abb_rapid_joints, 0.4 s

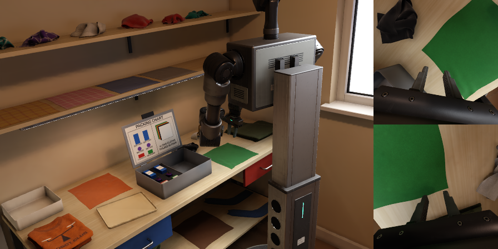R joints 41 16 -55 69 -69 -52 11, 539 -140 865, 18 4 -98, 96 21 19, 35. L joints 16 -1 -29 87 -50 -93 35, 466 60 885, 23 5 -97, -66 -72 -19, 36. Torso joints 938. Base. Camera -1119 1072 1746, 82 -44 -36, -50 -86 -7
T_ROB_R: MoveAbsJ [41.2,15.8,-55.2,69.4,-68.8,-52.0,11.4], vmax, fine, tool0;
T_ROB_R: g_MoveTo 35.5;
T_ROB_L: MoveAbsJ [15.9,-1.1,-28.9,87.4,-50.1,-92.7,35.3], vmax, fine, tool0;
T_ROB_L: g_MoveTo 36.1;
Set_torso [938.2];
Set_base [0.0,0.0,0.0];

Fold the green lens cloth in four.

T_ROB_R: MoveAbsJ [45.2,10.6,-56.5,53.6,-66.2,-47.3,4.2], vmax, fine, tool0;
T_ROB_L: MoveAbsJ [21.9,-2.4,-24.4,73.3,-56.8,-85.7,21.6], vmax, fine, tool0;
